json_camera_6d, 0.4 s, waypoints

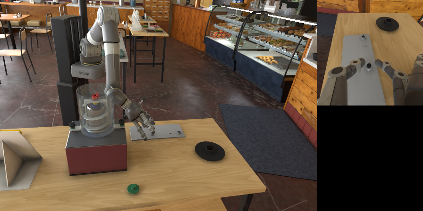R -40 110 1303, 73 62 29, -2 44 -90, 26, tips 0 -26 176, 30 124 158, 0 23 178, -30 122 160. Base. Camera 787, 6 -88 -47
{"arm": {"position": [-0.040, 0.110, 1.303], "rotation": [0.686, -0.651, -0.327, -0.015, 0.436, -0.900], "gripper": 0.026, "thumb": [0.000, -0.026, 0.176], "index": [0.030, 0.124, 0.158], "middle": [0.000, 0.023, 0.178], "ring": [-0.030, 0.122, 0.160]}, "base": [0.000, 0.000, 0.000]}

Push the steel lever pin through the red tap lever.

{"arm": {"position": [-0.043, 0.138, 1.318], "rotation": [0.686, -0.650, -0.327, -0.016, 0.436, -0.900], "gripper": 0.026, "thumb": [0.000, -0.026, 0.176], "index": [0.030, 0.125, 0.157], "middle": [0.000, 0.023, 0.178], "ring": [-0.030, 0.126, 0.156]}, "base": [0.000, 0.000, 0.000]}
